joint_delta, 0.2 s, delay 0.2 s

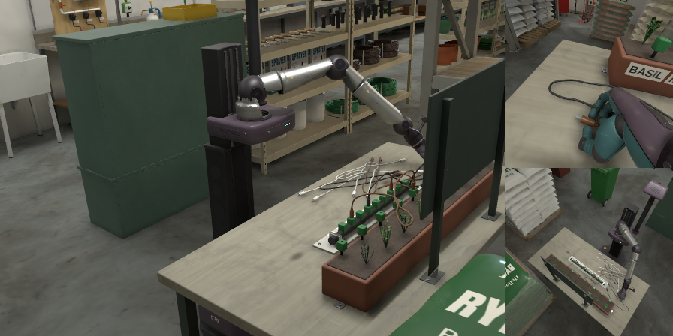R joints -56 81 -29 58 8 6 72, 633 468 -4, 8 42 -91, 98 -20 0, 6, tips 18 32 106, 18 62 108, 7 43 75, -10 40 66, -21 39 59. Torso joints 739. Base. Camera 1397 -1479 845, -63 68 -38, 75 66 -6

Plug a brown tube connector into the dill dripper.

R500498501501500501499501t500499500i500500500m500500500l500500500 B500500500
